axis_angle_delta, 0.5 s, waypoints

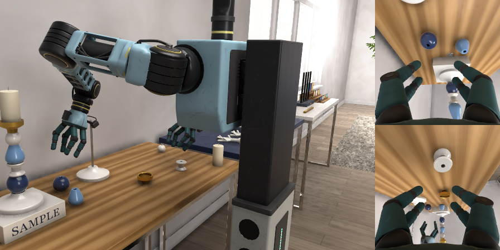R 348 -211 111, 15 58 -80, -97 25 1, 53, tips 19 -35 131, 19 35 131, -19 35 131, -19 -35 131. L 514 193 154, 3 44 -90, -100 8 0, 61, tips 19 38 132, 19 -39 131, -19 -39 131, -19 39 131. Base. Camera -385 826 485, 54 -81 -23, -83 -56 3

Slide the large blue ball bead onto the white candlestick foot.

right position: -1.8 -1.5 -2.1; rotation: 0.27 -0.15 0.95 4.7; gripper: 5.4; thumb: 0.0 -0.1 0.0; index: 0.0 0.0 0.0; middle: 0.0 0.0 0.0; ring: 0.0 0.0 0.0
left position: 1.9 -1.2 -6.5; rotation: 0.25 -0.09 -0.96 26.5; gripper: 6.1; thumb: 0.0 0.0 0.0; index: 0.0 0.0 0.0; middle: 0.0 0.0 0.0; ring: 0.0 0.0 0.0
base: 0.0 0.0 0.0
